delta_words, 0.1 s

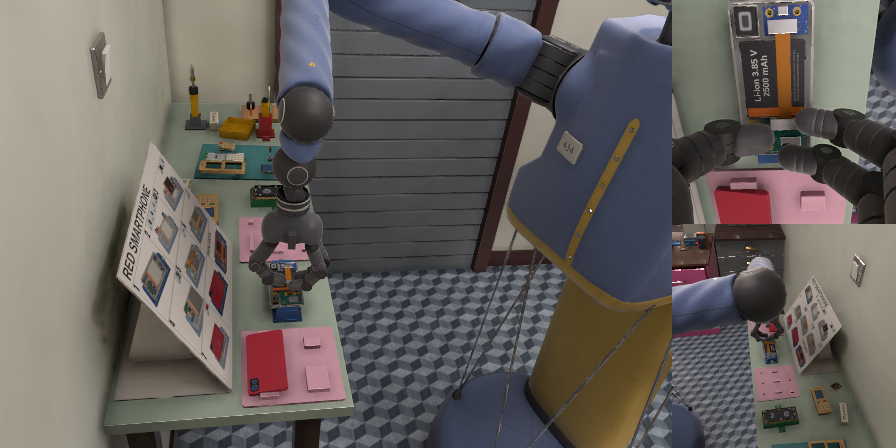R -40 747 878, -1 100 0, 100 1 5, 8, tips 0 -19 159, 15 17 161, -15 6 159. Camera 800, 4 56 83, 100 -7 0

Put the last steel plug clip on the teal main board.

R right 2 down 11 near 8 tipaway 0 close 8t500502498i500496498m500500500
